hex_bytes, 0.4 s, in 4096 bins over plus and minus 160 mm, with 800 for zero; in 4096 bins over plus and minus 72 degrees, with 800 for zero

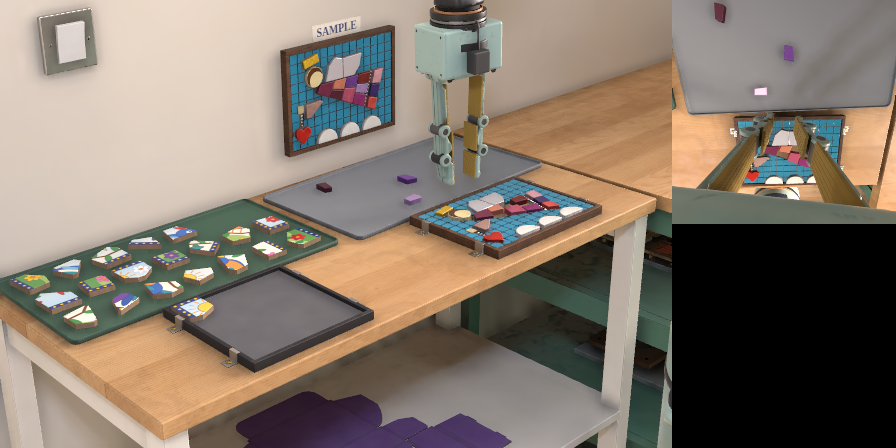R 189 649 1748, 2 100 0, 84 -2 54, 41. Camera 723, -1 39 92, 100 2 0

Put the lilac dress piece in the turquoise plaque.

A145B08DA8037FE7A3C41
